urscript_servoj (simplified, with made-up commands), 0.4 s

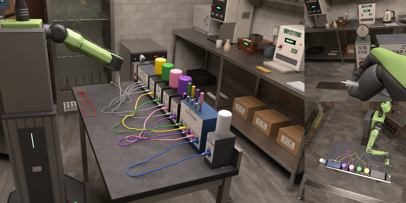R joints -17 61 110 -71 134, 465 -529 126, 63 -10 -77, -2 -99 11, 4, tips 15 33 124, 16 59 126, 7 45 62, -10 43 55. Torso joints 779. Base. Camera -1619 -283 845, 88 -22 -42, -23 -97 4
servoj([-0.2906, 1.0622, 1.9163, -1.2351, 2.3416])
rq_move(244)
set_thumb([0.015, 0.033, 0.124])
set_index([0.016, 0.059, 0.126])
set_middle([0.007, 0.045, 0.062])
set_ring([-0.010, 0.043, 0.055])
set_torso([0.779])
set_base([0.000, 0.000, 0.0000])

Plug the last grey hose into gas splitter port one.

servoj([-0.3009, 1.0711, 1.9214, -1.2343, 2.3552])
rq_move(255)
set_thumb([0.016, 0.042, 0.122])
set_index([0.017, 0.050, 0.123])
set_ring([-0.010, 0.044, 0.055])
set_base([-0.002, 0.000, -0.0030])
